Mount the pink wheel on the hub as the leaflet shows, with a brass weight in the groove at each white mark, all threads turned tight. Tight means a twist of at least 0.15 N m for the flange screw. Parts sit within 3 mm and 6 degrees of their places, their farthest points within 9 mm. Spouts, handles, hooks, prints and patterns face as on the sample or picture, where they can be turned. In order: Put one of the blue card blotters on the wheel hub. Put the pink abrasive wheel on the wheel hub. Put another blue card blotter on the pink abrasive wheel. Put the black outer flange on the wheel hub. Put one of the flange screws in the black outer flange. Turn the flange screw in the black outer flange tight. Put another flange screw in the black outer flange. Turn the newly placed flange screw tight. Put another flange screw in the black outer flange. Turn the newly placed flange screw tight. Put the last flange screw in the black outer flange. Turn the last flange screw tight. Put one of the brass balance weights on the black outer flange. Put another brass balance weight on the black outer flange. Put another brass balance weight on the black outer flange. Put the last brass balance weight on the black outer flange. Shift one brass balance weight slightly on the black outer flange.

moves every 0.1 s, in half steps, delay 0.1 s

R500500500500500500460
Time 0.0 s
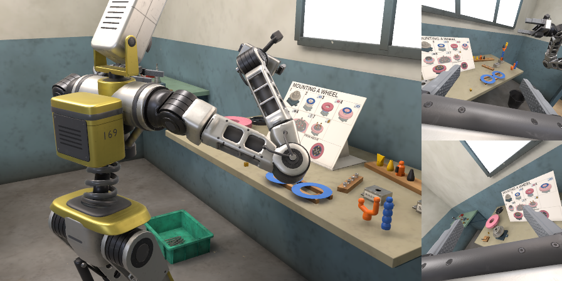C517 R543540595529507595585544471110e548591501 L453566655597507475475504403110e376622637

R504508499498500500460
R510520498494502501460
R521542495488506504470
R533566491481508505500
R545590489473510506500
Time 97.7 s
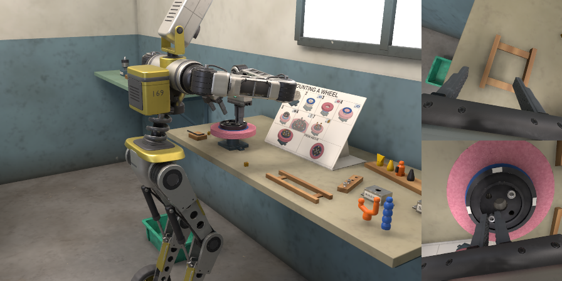C517 R531625717501600500451500587012e568577655 L512631791540587530560500420082e428572810

R500500498500618500500
R500500498500618500500
R500500498500618500500
R500500498500618500500
R500500498500618500500
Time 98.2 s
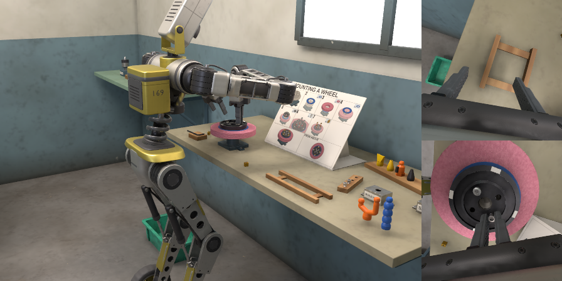C517 R531626717500600500556500583012e567579655 L512632791540587530560500420082e428572810

R500500498500616500500
R500500498500616500500
R500500498500618500500
R500500498500618500500e502490500
R500500498500618500500e504482499
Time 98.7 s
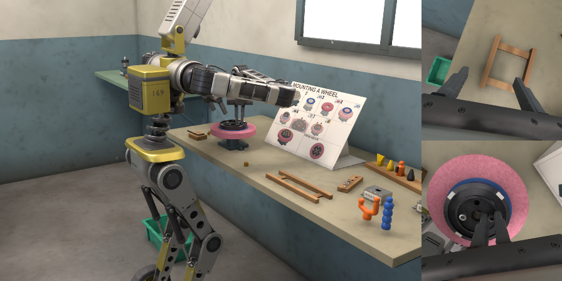C517 R532626717500600500600500499012e567582655 L512632791540587530560500420082e428572810

R498500498500618500500
R498500498500618500500
R498500498500618500500
R498500498500618500500
R498500498500618500500e500494502
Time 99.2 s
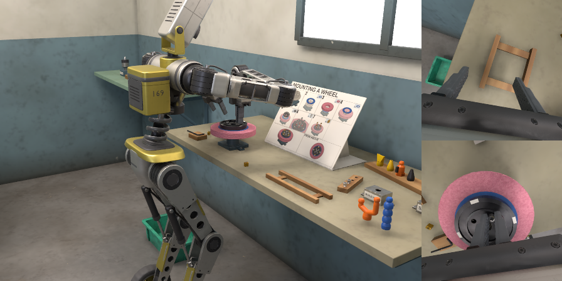C517 R532626717500600500534500406012e567581655 L512632791540587530560500420082e428572810

R498500498500616500500e504482499
R498500498500616502500
R498498498500610502500
R498498498500570500500
hold
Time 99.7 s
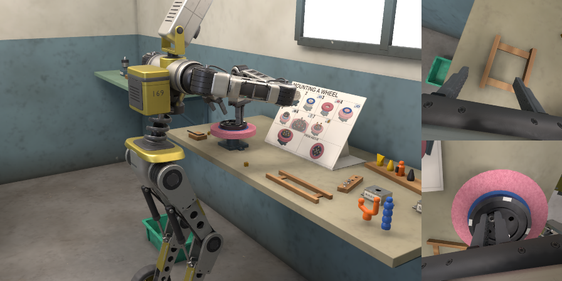C517 R532626717500600500441500419012e567581655 L512632791540587530560500420082e428572810

hold
hold
R500500500500500500500
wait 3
R498500498500450500510
R498498498500400500508
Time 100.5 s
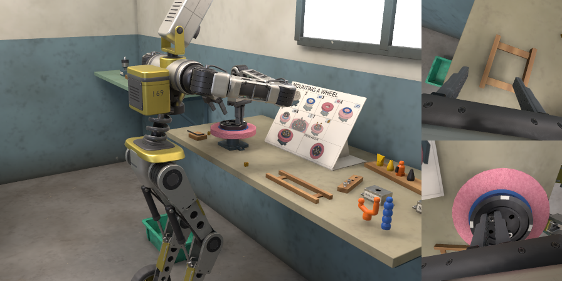C517 R532626717501600500436501423012e567581655 L512632791540587530560500420082e428572810

R498498500498382500500
R500500502498382500500
R500500502500380500500
R498500500500380500500
R498500498500380500500
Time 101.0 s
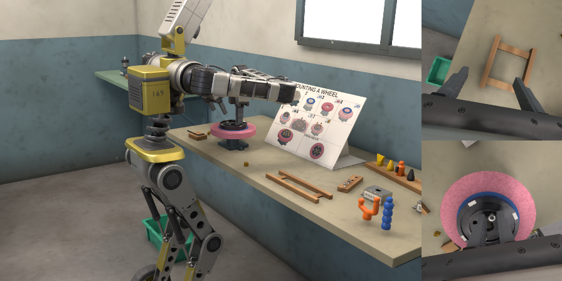C517 R531626717500600500529500404020e567579656 L512632791540587530560500420082e428572810

R500500500500380500500
R500500500500382500500
R500500500500382500500
R500500500500380500500
R500500500498380500500
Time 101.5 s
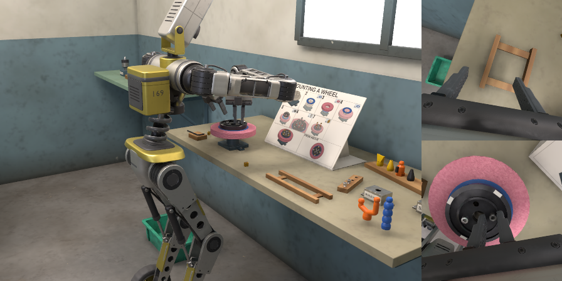C517 R531626717500600500600500495020e568577655 L512632791540587530560500420082e428572810

R500500500498380500500
R500500500500380500500
R500500500500382500500
R500500500500382500500
R500500500500380500500
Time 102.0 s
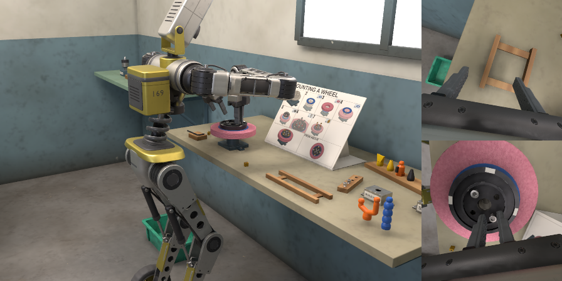C517 R531626717501600500557500582020e568575655 L512631791540587530560500420082e428572810

R500500500498380500500
R500500500498380500500
R500500502500382500500
R502500500500382500500
R502500500500380500500
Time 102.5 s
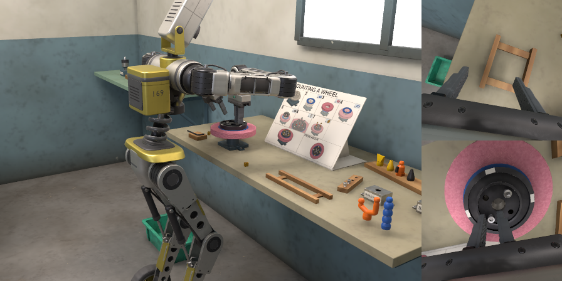C517 R531626717500600500442500581020e568573656 L512632791540587530560500420082e428572810

R500500500500380500500
R500500500498380500500
R500500500498380500500
R500500500500390500500e502488498
R500500500500432500500
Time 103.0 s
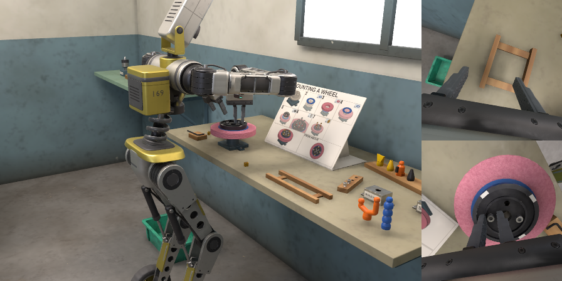C517 R531626717500600500401500484020e568572655 L512632791540587530560500420082e428572810

R500498500500474500500
hold
R500500500
R500500500500510500480
R500500500500550500500
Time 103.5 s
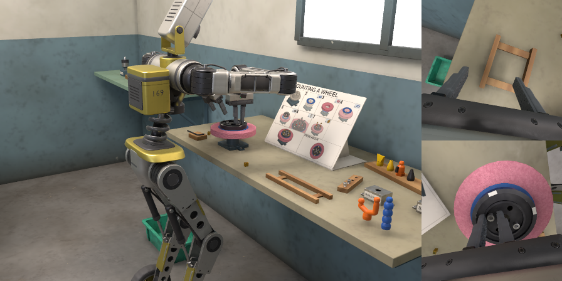C517 R531625717500600500407500463020e568571655 L512632791540587530560500420082e428572810

R498500498500594500500
R498500498500616500500
R498500498500620502500
R498500498500620502500
R498500498500620500500
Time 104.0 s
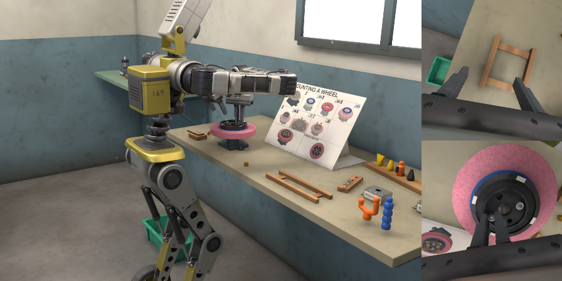C517 R532626717500600500410500543012e568572655 L512632791540587530560500420082e428572810

R498500500500618500500
R498500500500618500500
R500500500502620500500
R500500500502620500500
R500500500500620500500e500502500
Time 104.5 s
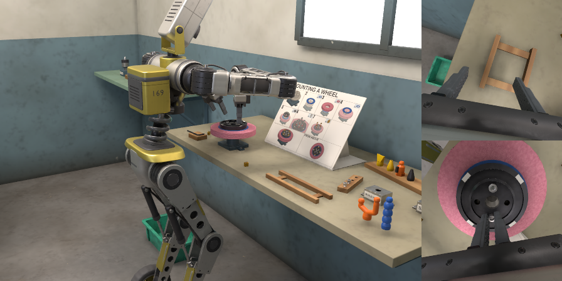C517 R531626717500600500510500600011e568574655 L512632791540587530560500420082e428572810

R500500500500620500500
R500500500500620500500
R500500500500618500500
R500500498502618500500
R500500498502620500500
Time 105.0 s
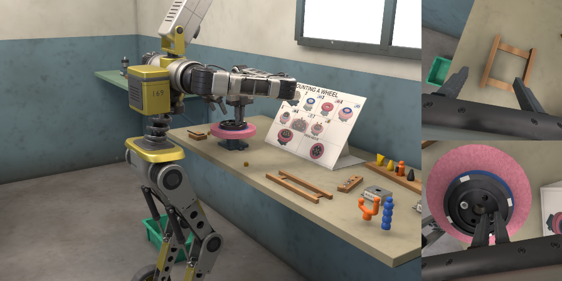C517 R531626717500600500594500535011e568575655 L512632791540587530560500420082e428572810

R498500498500620500500
R498500498498620500500
R498500498500618500500
R498500498500618500500e500502500
R498500498500620502500
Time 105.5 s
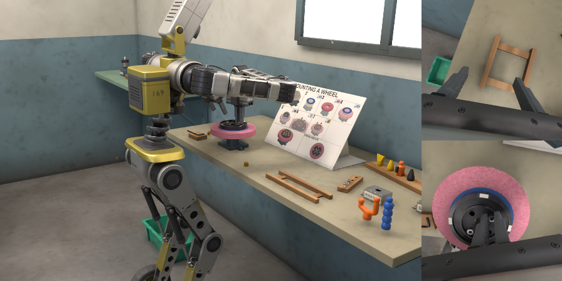C517 R532626717501600500572500431011e568578655 L512632791540587530560500420082e428572810

R498500498500620502500
R498500498500620500500
R496500501500618500500
R496500501500618502500
R496500501500612502500
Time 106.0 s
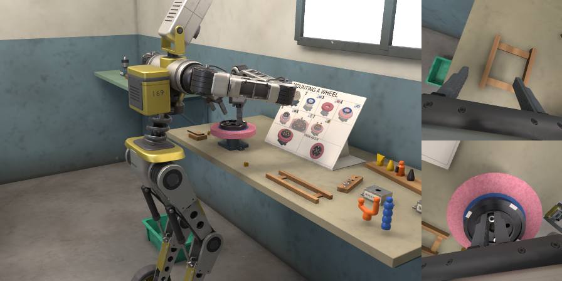C517 R532626717501600500469500405011e567580655 L512632791540587530560500420082e428572810

R496500501500570500500
R498500500500524500500
hold
hold
R496498501500450502510
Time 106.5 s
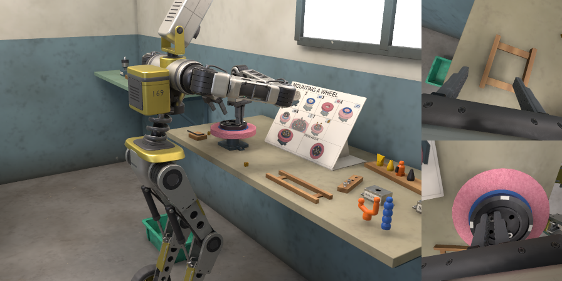C517 R532626717501600499433500426011e567582655 L512632791540587530560500420082e428572810

R496498501500400502500
R498500500500380500500
R502500500500380500500
R502500500500382500500
R500500500500382500500
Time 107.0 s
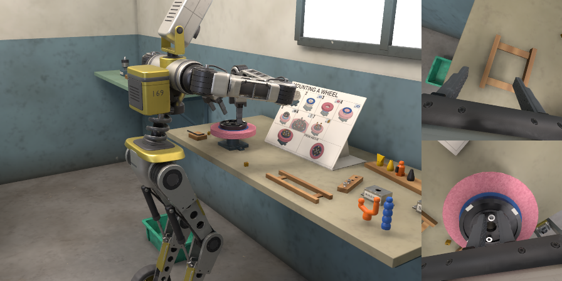C517 R531626717500600500507500400021e567580655 L512632791540587530560500420082e428572810

R500500500500380500500
R500500500500380500500
R500500500500380500500
R500500500500380500500
R500500500500382500500
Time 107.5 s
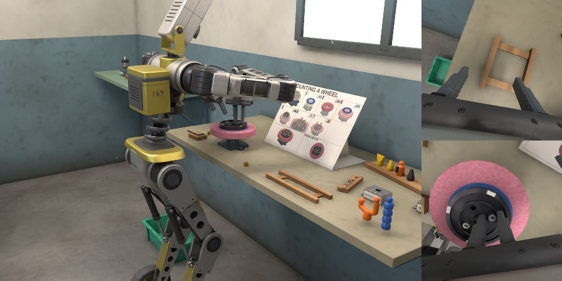C517 R531626717500600500596500474021e568577655 L512632791540587530560500420082e428572810

R500500500500382500500
R500500500500380500500
R500500500498380500500
R500500500498382500500
R500500502500382500500e502486500
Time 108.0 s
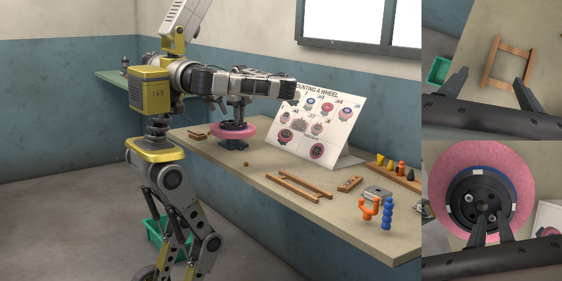C517 R531626717500600500574500567021e568575655 L512631791540587530560500420082e428572810

R500500500500380500500
R500500500500380500500
R500500500500380500500
R500500500500380500500
R500500500500382500500
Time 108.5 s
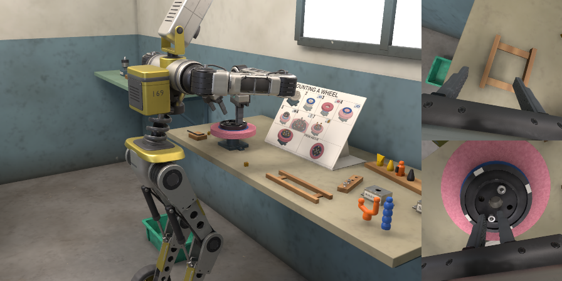C517 R531626717500600500461500592021e568573655 L512632791540587530560500420082e428572810

R500500500498382500500
R500500500498380500500
R500500500500380500500
R500500500500380500500
R500500500500388500500
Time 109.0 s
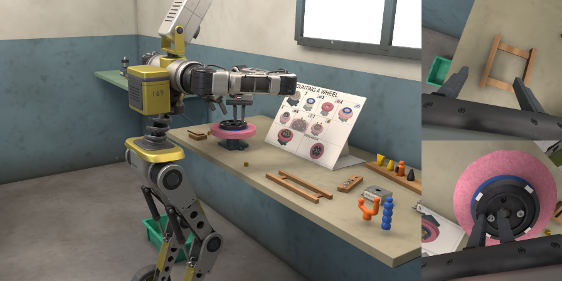C517 R531626717500600500401500517021e568572655 L512632791540587530560500420082e428572810

R500500500500430500500
hold
hold
hold
R500498500500550500479
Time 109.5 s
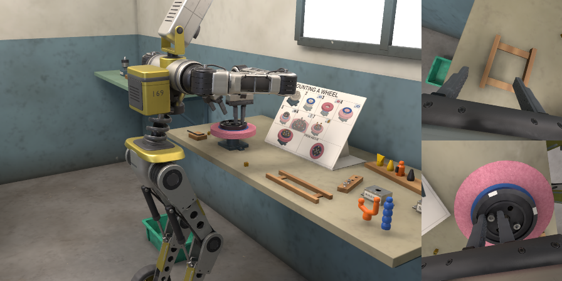C517 R531626717500600500407500464021e568571655 L512632791540587530560500420082e428572810

R500498500500600500500
R500500500500618500500
R500500500500618500500
R500500500500618500500e500500500
R500500500500620500500
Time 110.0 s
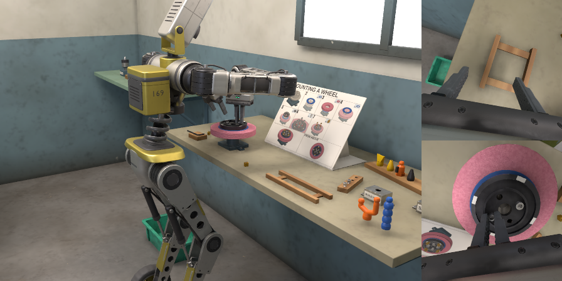C517 R532626717500600500415500552010e568572655 L512631791540587530560500420082e428572810

R500500500500620500500
R500500500500618500500
R500500500502618500500
R500500500502620500500
R500500500500620500500
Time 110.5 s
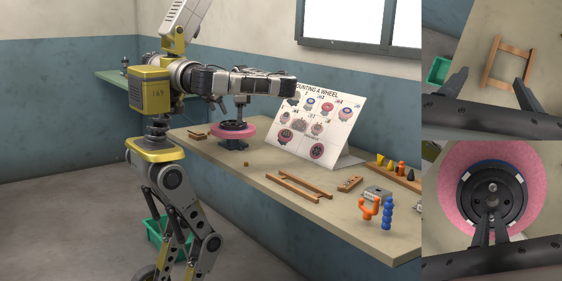C517 R532626717500600500498500600010e568574655 L512632791540587530560500420082e428572810

R500500500500620500500
R500500500500620500500e500502500
R500500500500620500500
R500500500500618500500
R500500500502618500500
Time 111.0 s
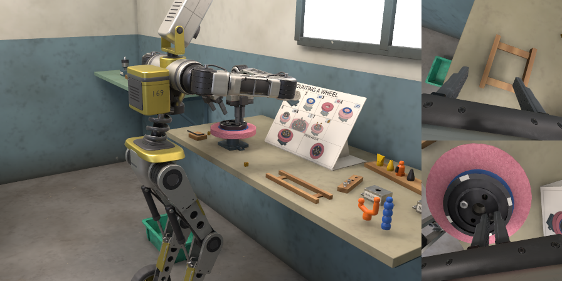C517 R532626717500600500590500545010e568575655 L512632791540587530560500420082e428572810

R500498500502620500500
R500498500500620500500
R500498500500620500500
R500498500500620500500
R500498500500618500500e500502500
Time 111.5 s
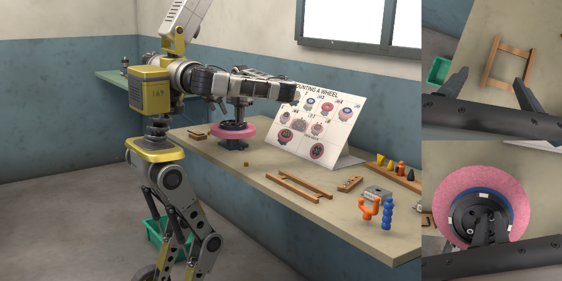C517 R531626717500600500572500431010e568578655 L512632791540587530560500420082e428572810

R500498500500618500500
R500498500500620500500
R500498500500620500500
R500498500500620500500
R500498500500612500500
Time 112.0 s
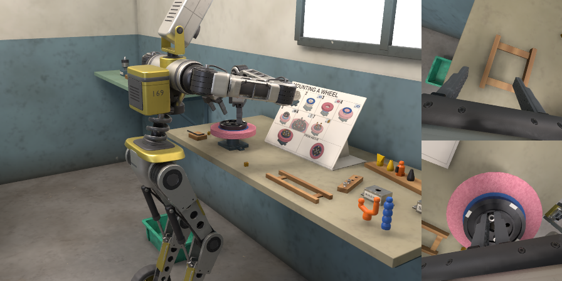C517 R531626717500600500469500405010e567580655 L512632791540587530560500420082e428572810

R500498500500570500500
hold
hold
R500498500500500500500
hold
R500498500500492500510
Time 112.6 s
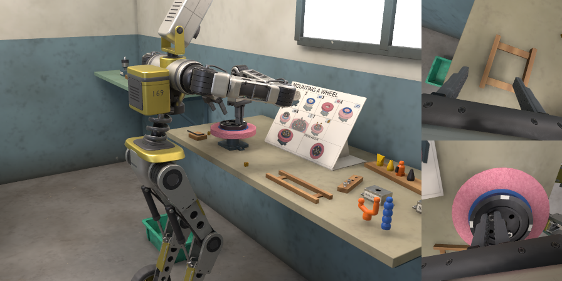C517 R531626717500600500433500426010e567581655 L512632791540587530560500420082e428572810

R500498500500450500500
R500498500500406500500
R500500498500386500500
R500500498500382500500
R500500500500380500500
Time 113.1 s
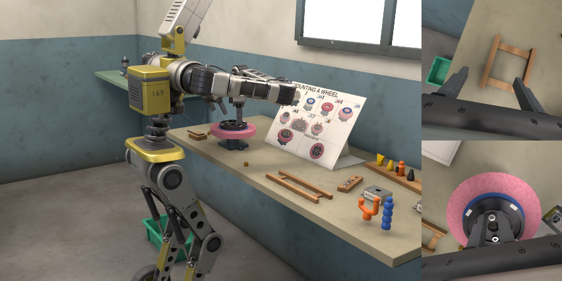C517 R531625717500600500496500400020e567580655 L512632791540587530560500420082e428572810

R500500500500380500500
R500500500500380500500
R500500500500380500500
R500500500500382500500
R502500500500382500500
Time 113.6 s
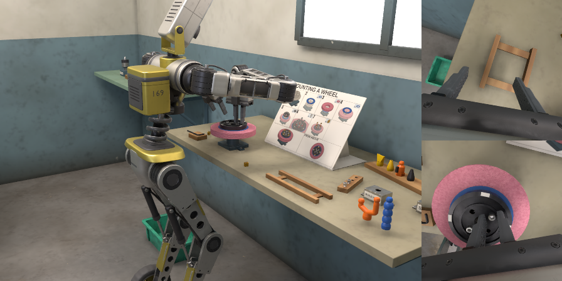C517 R531625717500600500588500453020e568578655 L512632791540587530560500420082e428572810

R500500500500380500500e502486500
R500500500500380500500
R500500500500380500500
R500500500500382500500
R500500500500382500500
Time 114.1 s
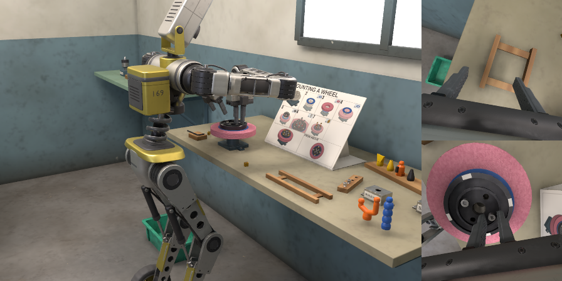C517 R532626717500600500581500559020e568575655 L512632791540587530560500420082e428572810

R500500500500380500500
R500500500500380500500
R500500500500380500500
R500500500500382500500
R500500500500382500500
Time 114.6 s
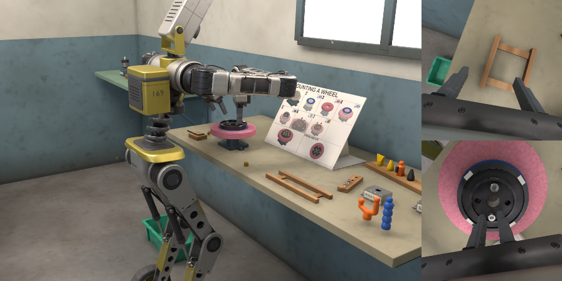C517 R532626717500600500483500599020e568573655 L512632791540587530560500420082e428572810

R500500500500380500500
R500500500500380498500
R500500500500382498500
R500500500498380500500
R500500500498380500500
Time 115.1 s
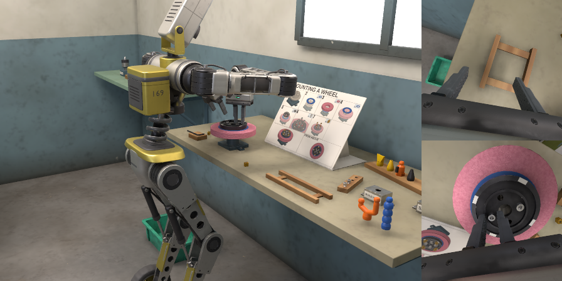C517 R531626717501600500404500528020e568572655 L512632791540587530560500420082e428572810

R500500500500390500500
R500500500500430500500
hold
R500500500500496500500
hold
